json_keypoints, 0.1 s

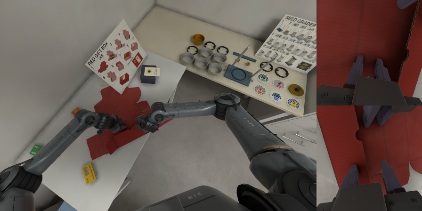R 412 45 59, 33 30 -90, 91 15 38, 50. L 444 161 18, 4 -26 -97, -99 -16 0, 28. Base. Camera 214 -16 808, 35 -11 -93, -30 -95 0
{"right": {"points": [373.1, 9.4, 166.8, 380.7, 40.2, 45.9, 444.3, 50.3, 72.5]}, "left": {"points": [438.9, 191.4, 133.8, 420.5, 156.9, 17.9, 467.7, 164.5, 18.0]}, "base": [0.0, 0.0, 0.000]}

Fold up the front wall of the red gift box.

{"right": {"points": [362.6, 7.9, 178.3, 361.6, 37.5, 58.5, 416.4, 46.2, 74.0]}, "left": {"points": [435.5, 192.0, 125.9, 416.4, 157.7, 10.1, 463.8, 165.1, 10.0]}, "base": [-0.2, -0.1, 0.000]}
